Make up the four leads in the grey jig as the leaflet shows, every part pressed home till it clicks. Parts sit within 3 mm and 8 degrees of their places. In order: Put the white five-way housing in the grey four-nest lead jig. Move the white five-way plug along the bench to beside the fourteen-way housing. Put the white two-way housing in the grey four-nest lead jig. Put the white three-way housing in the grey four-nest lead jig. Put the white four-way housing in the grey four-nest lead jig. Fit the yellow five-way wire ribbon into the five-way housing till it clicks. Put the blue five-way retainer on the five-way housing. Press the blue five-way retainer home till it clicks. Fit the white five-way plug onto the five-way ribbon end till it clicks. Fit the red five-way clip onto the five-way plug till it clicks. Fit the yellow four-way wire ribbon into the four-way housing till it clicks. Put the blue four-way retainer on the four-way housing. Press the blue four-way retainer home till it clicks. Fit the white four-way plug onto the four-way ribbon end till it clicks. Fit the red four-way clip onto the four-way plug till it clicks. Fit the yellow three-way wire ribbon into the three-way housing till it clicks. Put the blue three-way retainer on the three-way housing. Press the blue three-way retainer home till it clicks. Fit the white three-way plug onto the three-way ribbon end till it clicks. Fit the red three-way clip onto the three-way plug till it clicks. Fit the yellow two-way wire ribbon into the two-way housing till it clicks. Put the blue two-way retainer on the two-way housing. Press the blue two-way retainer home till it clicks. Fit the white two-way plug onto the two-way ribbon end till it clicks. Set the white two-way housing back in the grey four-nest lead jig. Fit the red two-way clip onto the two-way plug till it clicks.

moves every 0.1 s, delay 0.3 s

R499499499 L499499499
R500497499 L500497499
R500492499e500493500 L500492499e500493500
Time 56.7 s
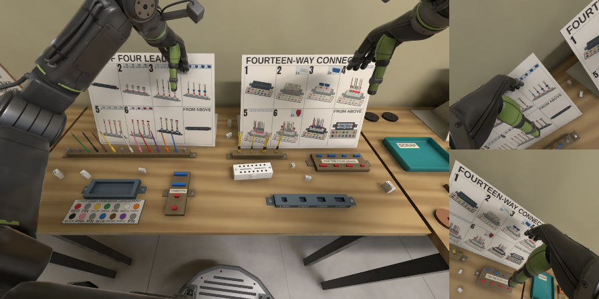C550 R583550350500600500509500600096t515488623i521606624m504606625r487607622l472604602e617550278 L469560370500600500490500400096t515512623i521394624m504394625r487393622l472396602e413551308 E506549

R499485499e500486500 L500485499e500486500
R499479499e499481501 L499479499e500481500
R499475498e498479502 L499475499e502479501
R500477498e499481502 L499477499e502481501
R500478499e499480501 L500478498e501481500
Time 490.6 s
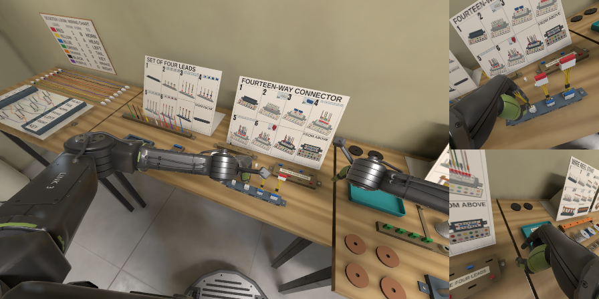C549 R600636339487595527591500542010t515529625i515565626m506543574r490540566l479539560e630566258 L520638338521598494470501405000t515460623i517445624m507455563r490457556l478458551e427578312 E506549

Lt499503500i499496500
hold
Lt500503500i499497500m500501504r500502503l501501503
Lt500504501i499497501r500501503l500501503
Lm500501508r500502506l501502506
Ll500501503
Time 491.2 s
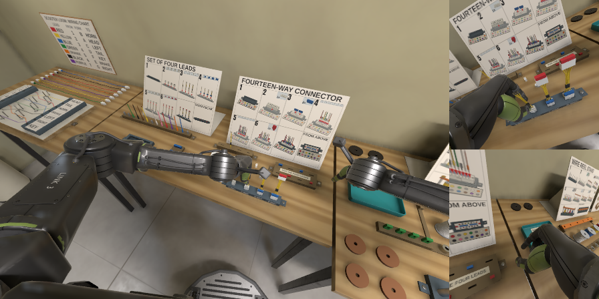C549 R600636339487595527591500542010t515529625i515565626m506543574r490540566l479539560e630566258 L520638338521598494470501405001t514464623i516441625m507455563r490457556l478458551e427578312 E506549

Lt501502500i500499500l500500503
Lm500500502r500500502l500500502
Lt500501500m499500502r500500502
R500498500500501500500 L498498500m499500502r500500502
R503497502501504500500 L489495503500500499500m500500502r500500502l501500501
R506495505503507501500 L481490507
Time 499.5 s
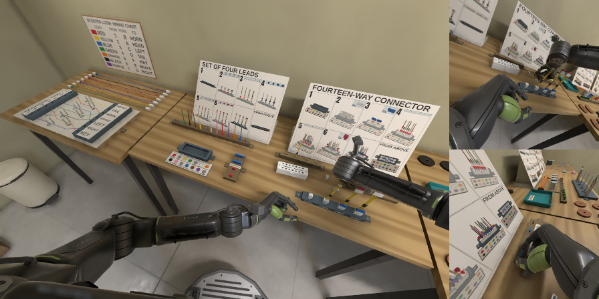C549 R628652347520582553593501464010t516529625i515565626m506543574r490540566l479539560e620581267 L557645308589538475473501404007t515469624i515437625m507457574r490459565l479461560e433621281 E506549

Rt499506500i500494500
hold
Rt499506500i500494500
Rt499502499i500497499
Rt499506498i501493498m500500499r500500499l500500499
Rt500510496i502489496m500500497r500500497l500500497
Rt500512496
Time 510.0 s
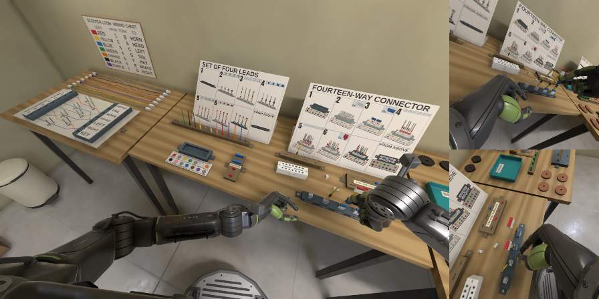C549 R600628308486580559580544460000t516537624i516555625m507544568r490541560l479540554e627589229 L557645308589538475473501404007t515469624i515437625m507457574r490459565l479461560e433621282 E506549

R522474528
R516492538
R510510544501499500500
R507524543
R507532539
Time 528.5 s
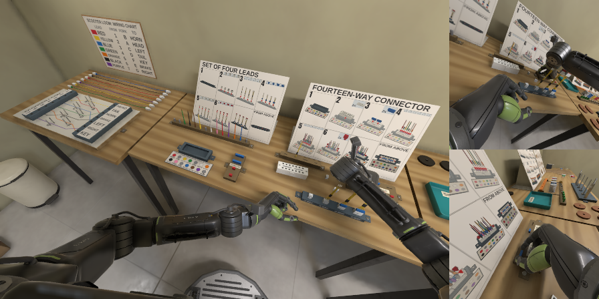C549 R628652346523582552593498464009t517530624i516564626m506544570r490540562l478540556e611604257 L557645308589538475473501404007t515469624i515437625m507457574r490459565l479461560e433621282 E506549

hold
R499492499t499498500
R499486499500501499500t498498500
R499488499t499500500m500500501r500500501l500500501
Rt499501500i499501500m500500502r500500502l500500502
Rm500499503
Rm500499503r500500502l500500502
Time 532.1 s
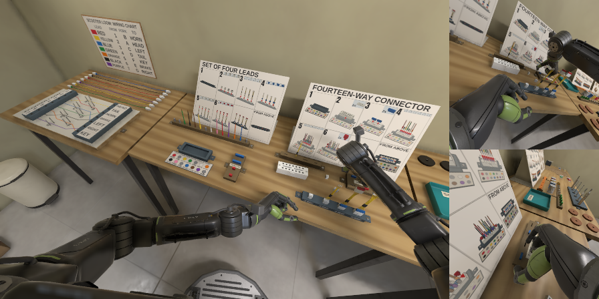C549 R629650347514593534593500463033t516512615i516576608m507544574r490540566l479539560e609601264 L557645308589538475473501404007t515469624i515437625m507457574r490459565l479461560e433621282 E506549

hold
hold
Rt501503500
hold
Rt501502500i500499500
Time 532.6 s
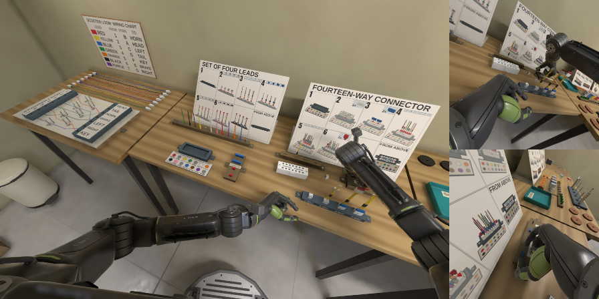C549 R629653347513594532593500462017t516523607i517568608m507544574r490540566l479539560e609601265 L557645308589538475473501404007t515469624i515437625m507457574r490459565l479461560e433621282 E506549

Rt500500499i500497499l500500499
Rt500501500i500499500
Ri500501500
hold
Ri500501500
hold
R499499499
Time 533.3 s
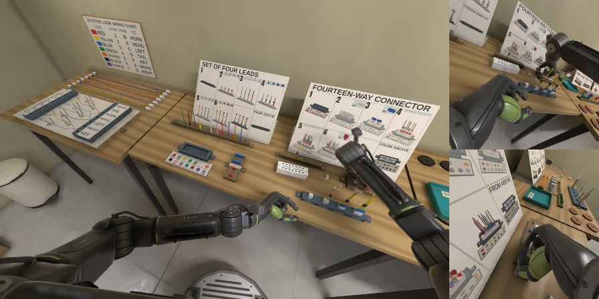C549 R629653347513594532593500462013t517527607i517567608m507544574r490540566l479539559e609601265 L557645308589538475473501404007t515469624i515437625m507457574r490459565l479461560e433621282 E506549

R499501500500500499500
R499503501
R498504501500500499500
R498505500
R499504499
R499502498
hold
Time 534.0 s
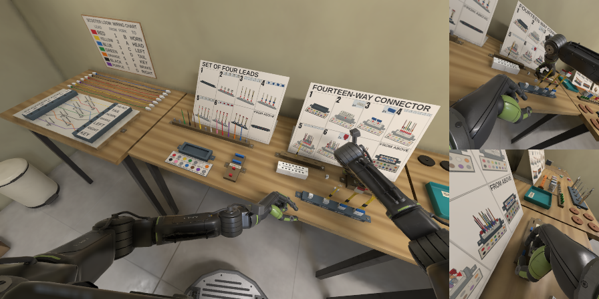C549 R629655348514594532593499462013t517527607i517567608m507544574r490540566l479539559e608601266 L557645308589538475473501404007t515469624i515437625m507457574r490459565l479461560e433621282 E506549

R499499499
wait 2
Rt500505500i500495500
hold
Ri501495500
Rt500501500i501495500
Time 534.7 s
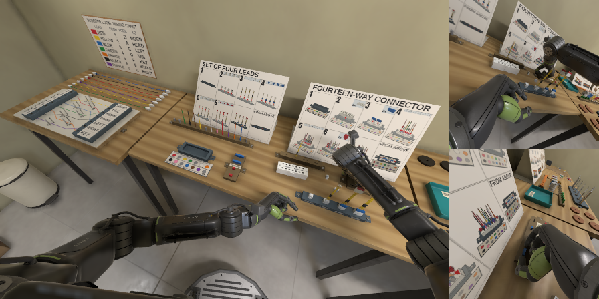C549 R629656347514594532593499462013t517527607i517567608m507544574r490540566l479539559e608602266 L557645308589538475473501404007t515469624i515437625m507457574r490459565l479461560e433621282 E506549

Rt500497500i501495500
Ri500495500
Rt500500499i500499499
Rt500504499i500499499m500500498r500500498l500501498
Rm500500497r500500497l500500497
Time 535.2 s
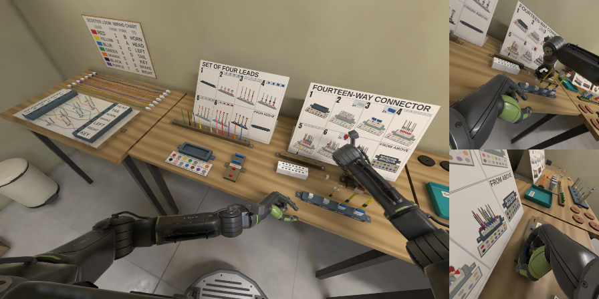C549 R629656347514594532593499462006t518531606i518560608m507544574r490540566l479539559e608602266 L557645308589538475473501404007t515469624i515437625m507457574r490459565l479461560e433621282 E506549

Rt500504499i500498499m500500497
Rm500500497r500500497l500500498
Rt500502499m500500497l500501498
Rt500501499m500500497r499501498
hold
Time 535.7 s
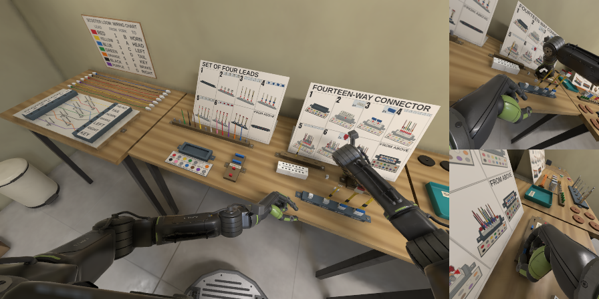C549 R629656347514594532593499462005t518532606i518559608m507544571r491540563l479539557e608602266 L557645308589538475473501404007t515469624i515437625m507457574r490459565l479461560e433621282 E506549

hold
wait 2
R499498499
R499497499
R499495499
R499495499
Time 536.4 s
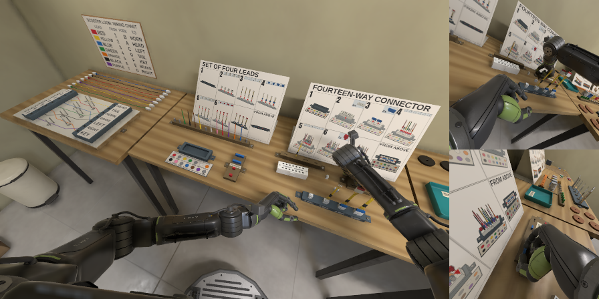C549 R629656347514594532593499462005t518532606i518559608m507544567r490541560l478540555e608602266 L557645308589538475473501404007t515469624i515437625m507457574r490459565l479461560e433621282 E506549

R499496500
hold
R499498499
hold
hold
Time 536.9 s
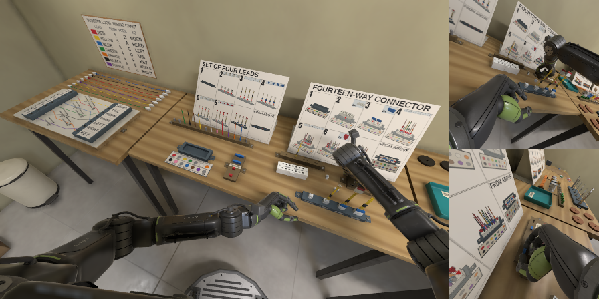C549 R629655347514594532593499462005t518532606i518559608m507544567r490541560l478540555e608602266 L557645308589538475473501404007t515469624i515437625m507457574r490459565l479461560e433621282 E506549

hold
hold
hold
R499492499 L505494502500499500500
R497484501500499499500 L512490504500498500500
R491477507500497499500 L517487506500497500500
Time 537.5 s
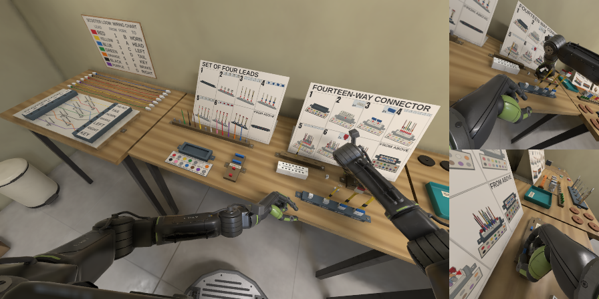C549 R629655347514594532593499462005t518532606i518559608m507544567r490541560l478540555e608602266 L557645308589538475473501404007t515469624i515437625m507457574r490459565l479461560e433621282 E506549

R483474514499496499500 L517488507500496500500
R474474520499494499500 L514489505500497500500
R470475523499494499500 L509492503500498500500
R472476522499495499500 L504495501
R477478519499496499500 L501497500
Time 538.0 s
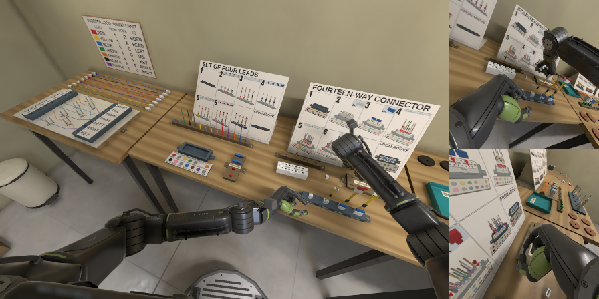C549 R622644353514594532595497468005t518532606i518559608m507544567r490541560l478540555e606599270 L565640311590538480478500402007t515469624i515437625m507457574r490459565l479461560e441621284 E506549

R483483514499496500500
R488488509
R494493504500499500500e498494506
hold
hold
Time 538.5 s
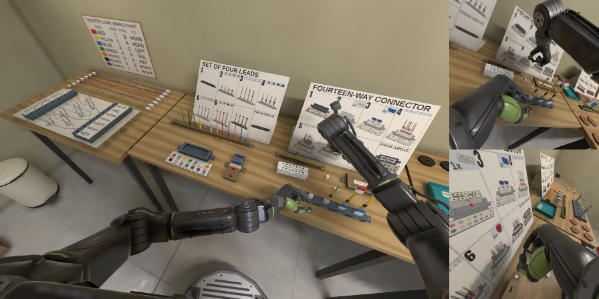C549 R612634362512594531597496475005t518532606i518559608m507544567r490541560l478540555e601596279 L567638312590538481479500402007t515469624i515437625m507457574r490459565l479461560e443621284 E506549

hold
B500501499
B499509495
B497523486
R495497499 B495538476
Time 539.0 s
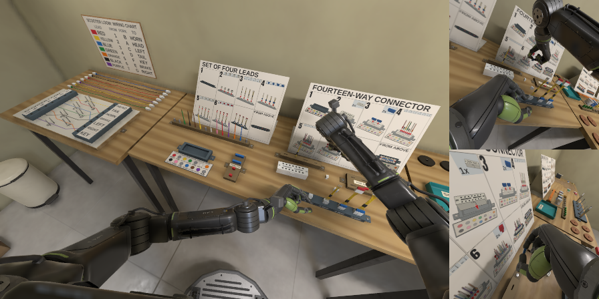C549 R611634363512594531597496476005t518532606i518559608m507544567r490541560l478540555e601595280 L567639312590538481479500402007t515469624i515437625m507457574r490459565l479461560e443621284 E506549

B494549470
R494496498500500499500 B494553468
B494550470
R504501500 B495541475
B497526483
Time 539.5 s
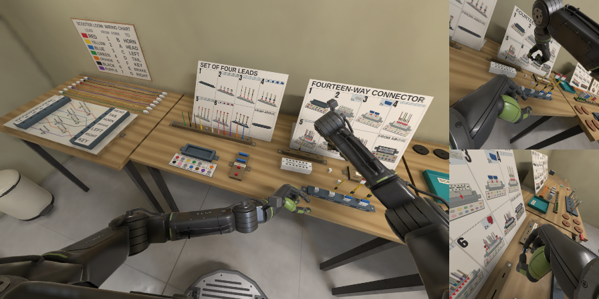C549 R604628356513594531596495474005t518532606i518559608m507544567r490541560l478540555e593590274 L559633306590538479477501403007t515469624i515437625m507457574r490459565l479461560e435615280 E506549

hold
L505501499
hold
hold
hold
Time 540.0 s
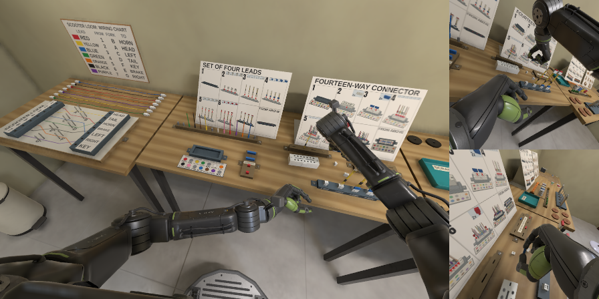C549 R611632365512594531597495477005t518532606i518559608m507544567r490541560l478540555e602593281 L567636313591538482480500402007t515469624i515437625m507457574r490459565l479461560e445619284 E506549

hold
hold
hold
hold
hold
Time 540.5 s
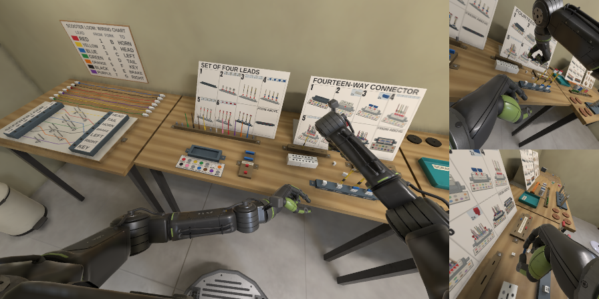C549 R607630364512594531597495477005t518532606i518559608m507544567r490541560l478540555e598592281 L563635313591538482480500402007t515469624i515437625m507457574r490459565l479461560e441617284 E506549

R494490490 L505503503500499500500
R488481480 L512507508500497500500
R489472472 L518509511500496500500
R493465469e524485488 L519510511500496500500
R497468470500500500500e536460490 L514508508
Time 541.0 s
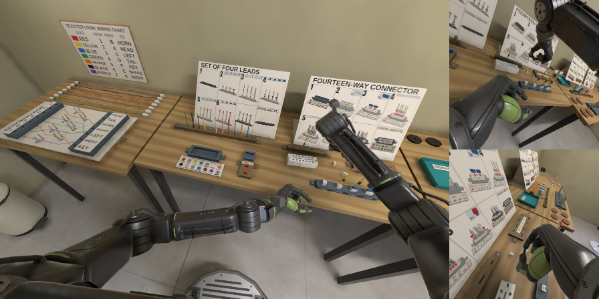C549 R606628362512594531597495477005t518532606i518559608m507544567r490541560l478540555e599592280 L566636314591538482481500402007t515469624i515437625m507457574r490459565l479461560e442617283 E506549

R501473471e537449490 L508505505501498500500
R503479470t499501499i501497498e530454488 L504502504
R504494466499501501500t499502499i501496498e524470481 L502501502500499500500
R505511463r500501499l500501499
R504529470t499501499i500497499
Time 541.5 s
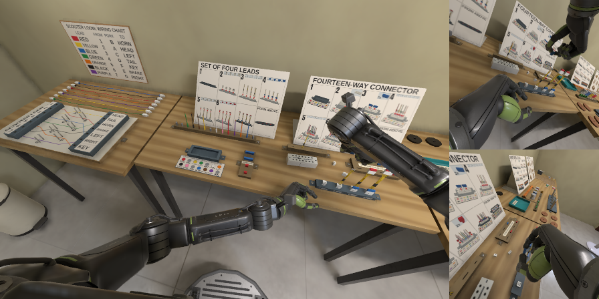C549 R605612345512594532597495477004t518532606i518559608m507544567r490541560l478540555e616574272 L574641320592538487486501401007t515469624i515437625m507457574r490459565l479461560e453619280 E506549

R501543481499500500500
R498548492l501499500
R496547498l501499501
R498539504t501501500r500499501
R500529508
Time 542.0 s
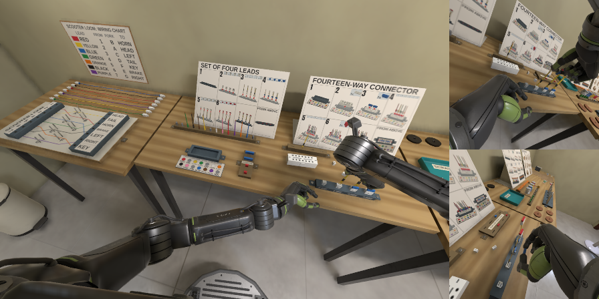C549 R608627333512594531597495477004t517532606i518559608m507544567r490542560l478541554e623575264 L576642320592538488486501401007t515469624i515437625m507457574r490459565l479461560e455620281 E506549

R502518511
R502511511
R500505506 L499499499
Rt499501499m500500501
R499498499
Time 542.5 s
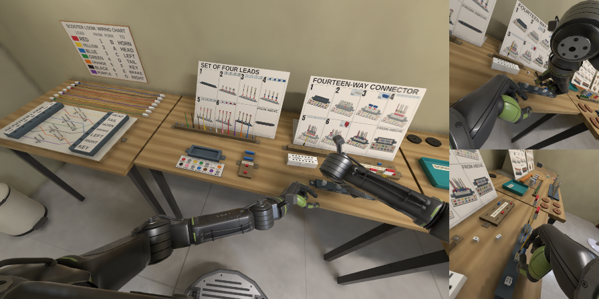C549 R607645337512594531597496477004t518532607i518559608m507544567r490541561l479540555e616584266 L574641320592538488486500401007t515469624i515437625m507457574r490459565l479461560e454619280 E506549

hold
hold
hold
hold
hold
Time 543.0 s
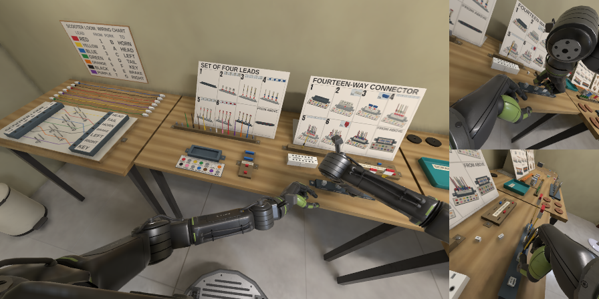C549 R607645338512594531597496477004t517532607i518559608m507544568r490541561l479540555e616584266 L574641320592538488486501401007t515469624i515437625m507457574r490459565l479461560e454619280 E506549

hold
hold
R498500499502501501500
R497502499503502502500
R497502499503502502500
R498501499502502501500
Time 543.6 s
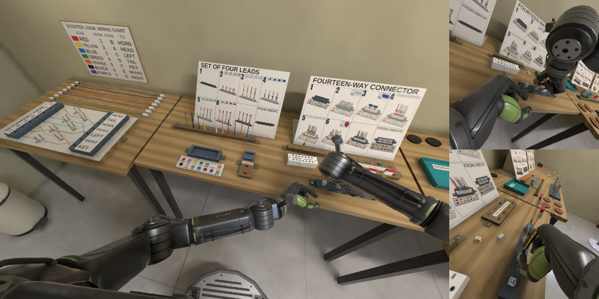C549 R607645338512594531597496476004t517532607i518559608m507544568r490541561l479540555e616584266 L574641320592538488486500401007t515469624i515437625m507457574r490459565l479461560e454619280 E506549

hold
hold
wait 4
R498500499500500499500
R498501499500500498500
R498502499500500498500
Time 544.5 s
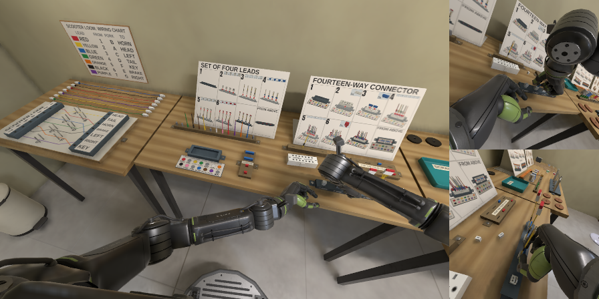C549 R606647338510593534596499473004t517532607i518559608m507544568r490541561l479540555e616585265 L574641320592538488486500401007t515469624i515437625m507457574r490459565l479461560e454619280 E506549

hold
R499501499
R499502499
hold
hold
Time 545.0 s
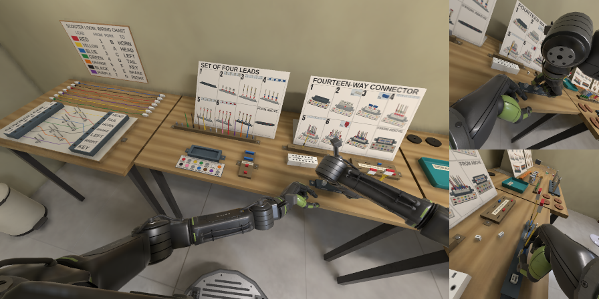C549 R606648338512593534596497473004t517532607i518559608m507544568r490541561l479540555e615586266 L574641320592538488486500401007t515469624i515437625m507457574r490459565l479461560e454619280 E506549

hold
Rt501501499
hold
hold
hold
Ri500499499
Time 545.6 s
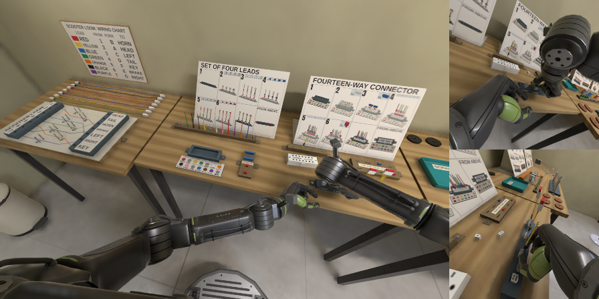C549 R606649338512593534596497473004t517532607i518559608m507544568r490541561l479540555e615586266 L574641320592538488486500401007t515469624i515437625m507457574r490459565l479461560e454619280 E506549

Rt499500500i500499500
Rt500497500i500502500
Ri500503500
hold
Rt500501500i500502500m500500501r500500501l500500501
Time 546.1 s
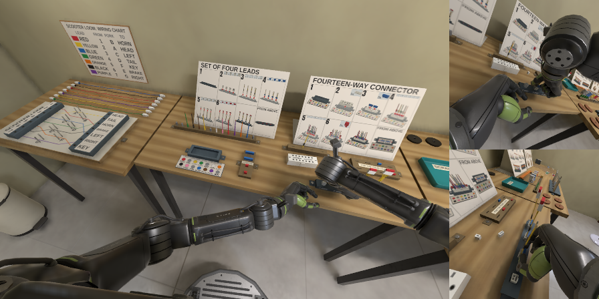C549 R606649338512593534596497473005t517532607i518560608m507544568r490541561l479540555e615586266 L574641320592538488486500401007t515469624i515437625m507457574r490459565l479461560e454619280 E506549

R499499500t500501500m500500503r500500502l500500502
Rm500500504l500499503
Rm500500504r500500502
Rr500500502l501499502
Rm499500502r500500502l501500502
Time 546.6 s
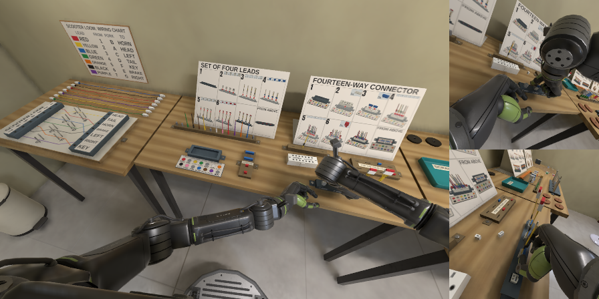C549 R606649338512593534596497473008t518530607i518563608m507544569r490541562l478540556e615586266 L574641320592538488486500401007t515469624i515437625m507457574r490459565l479461560e454619280 E506549

Rr500500502
Rm500500501
R499496498r500499501
R498491496
R500487490
R504486482
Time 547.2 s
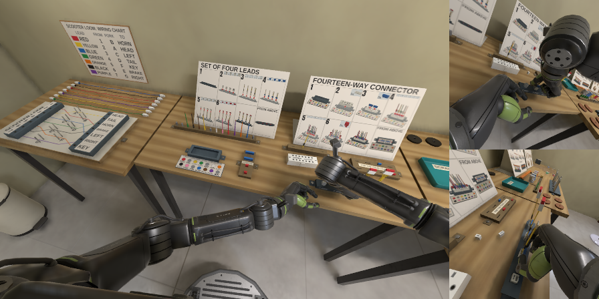C549 R606649338512593534596497474008t518530607i518563608m506543574r490541565l479539559e615586266 L574641320592538488486500401007t515469624i515437625m507457574r490459565l479461560e454619280 E506549

R513489477
R523496476
R525500479e515485479
R520500484
R511499490
